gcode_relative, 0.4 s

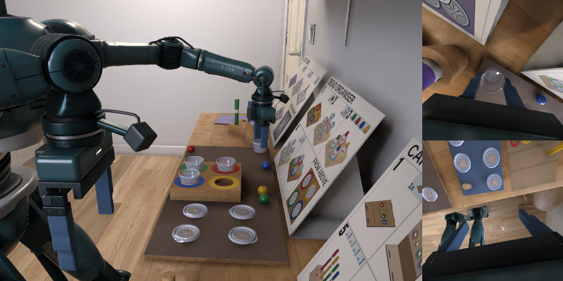R 315 -334 979, 1 1 -100, 0 -100 -1, 110. L 576 406 843, 0 -1 -100, 31 -95 1, 47. Base. Camera 499 -728 1240, -7 94 -33, 100 7 0

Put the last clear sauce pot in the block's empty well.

T2 G91 G1 X0.0 Y0.0 Z2.0 A0.0 B0.0 C0.0 S50.4
